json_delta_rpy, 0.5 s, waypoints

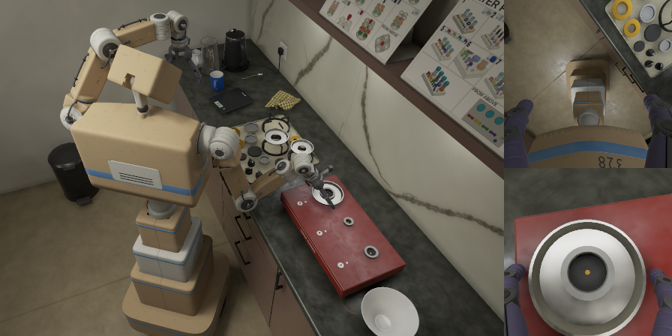R 203 -685 92, 23 -53 -82, -92 -40 0, 126, tips 0 -81 142, 0 80 143. L 347 -14 455, 0 0 -100, 0 -100 0, 126, tips 0 75 146, 0 -74 147. Base. Camera -925 -585 1333, 68 14 -72, 23 -97 3

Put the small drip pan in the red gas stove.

{"right": {"position": {"x": 42.7, "y": 22.7, "z": 41.7}, "rotation": {"roll": 0.2, "pitch": -0.2, "yaw": 6.3}, "thumb": {"thumb_x": 0.0, "thumb_y": 7.9, "thumb_z": 3.3}, "index": {"index_x": 0.0, "index_y": -6.4, "index_z": 3.5}}, "left": {"rotation": {"roll": -0.1, "pitch": -0.1, "yaw": 0.0}}}
